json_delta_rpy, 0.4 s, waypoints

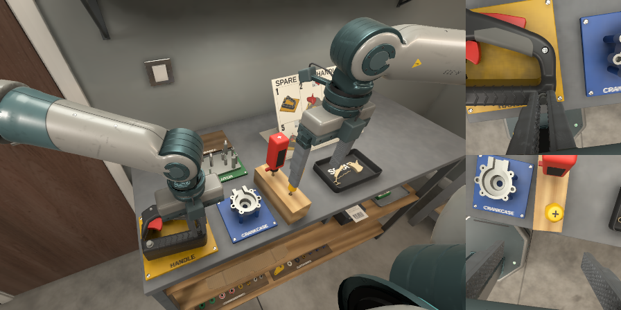R 348 -338 231, -1 0 -100, 4 -100 0, 110. L 397 -61 89, 0 0 -100, -2 -100 0, 11. Base. Head -24 44. Camera 130 -36 596, 65 -29 -70, -41 -91 0

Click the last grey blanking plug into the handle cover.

{"right": {"position": {"x": -0.1, "y": 0.1, "z": 0.0}}, "left": {"position": {"x": -0.7, "y": 0.6, "z": -8.9}, "rotation": {"roll": 0.0, "pitch": -0.1, "yaw": 0.0}, "grip": 0.00}, "base": {"forward": 0.1, "left": 0.0, "turn_left": 0.0}}
